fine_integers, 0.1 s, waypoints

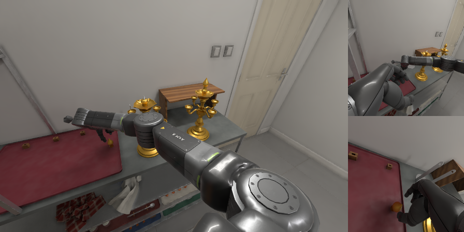R 693 -207 84, 0 -1 -100, 61 -80 0, 27, tips 15 17 125, 15 75 125, 6 44 74, -10 40 66, -22 39 60. L 438 125 365, -30 -63 -71, -78 59 -20, 40, tips 15 -20 124, 21 -74 125, 4 -74 125, -12 -75 122, -27 -77 109. Base. Head -47 33. Camera 65 -64 584, 56 -61 -56, -73 -68 2
69261,-20712,8401,29726,10014,-85,2735,1538,1731,12470,1530,7546,12542,629,4386,7417,-972,3992,6574,-2154,3904,5977,43841,12540,36473,10118,-22534,6561,3954,1520,-1971,12403,2098,-7434,12513,408,-7417,12505,-1241,-7485,12165,-2745,-7674,10890,0,0,0,-8189,5769

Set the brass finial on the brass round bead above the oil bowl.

69261,-20712,6901,29728,10013,-92,2752,1542,1703,12469,1531,7530,12539,629,4402,7332,-972,3993,6585,-2096,3904,5884,43919,12509,36504,10127,-22558,6545,3964,1532,-1949,12406,2095,-7440,12510,407,-7340,12525,-1242,-7459,12163,-2739,-7733,10894,3,1,-12,-8121,5783
